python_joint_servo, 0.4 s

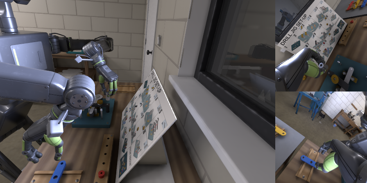R joints 109 42 -122 77 -63 112 14, 441 -342 125, -1 0 -100, -97 -26 1, 37, tips 15 21 125, 24 73 125, 7 73 125, -10 40 66, -21 39 59. L joints 91 34 -87 118 58 -79 71, 459 44 142, -1 0 -100, -96 28 1, 11, tips 15 -33 124, 24 -58 125, 7 -60 126, -10 -43 56, -22 -42 51. Torso joints 422. Base. Camera 730 -585 478, -17 89 -43, 98 21 6
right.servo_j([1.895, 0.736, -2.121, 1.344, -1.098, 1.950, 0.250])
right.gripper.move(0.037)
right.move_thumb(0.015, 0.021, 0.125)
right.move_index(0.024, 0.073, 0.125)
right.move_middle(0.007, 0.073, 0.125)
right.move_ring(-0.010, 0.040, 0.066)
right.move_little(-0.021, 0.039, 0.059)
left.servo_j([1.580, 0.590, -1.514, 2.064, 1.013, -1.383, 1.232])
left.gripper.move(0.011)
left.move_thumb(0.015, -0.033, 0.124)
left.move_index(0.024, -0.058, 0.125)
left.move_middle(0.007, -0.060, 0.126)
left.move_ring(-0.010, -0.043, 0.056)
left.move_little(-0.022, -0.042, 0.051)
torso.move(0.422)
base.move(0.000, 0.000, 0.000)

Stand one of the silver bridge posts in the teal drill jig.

right.servo_j([1.896, 0.736, -2.121, 1.345, -1.097, 1.950, 0.251])
left.servo_j([1.565, 0.405, -1.532, 2.004, 0.962, -1.453, 1.364])
left.gripper.move(0.000)
left.move_thumb(0.016, -0.048, 0.120)
left.move_index(0.022, -0.051, 0.123)
left.move_middle(0.006, -0.052, 0.123)
left.move_ring(-0.010, -0.042, 0.057)
left.move_little(-0.021, -0.042, 0.051)
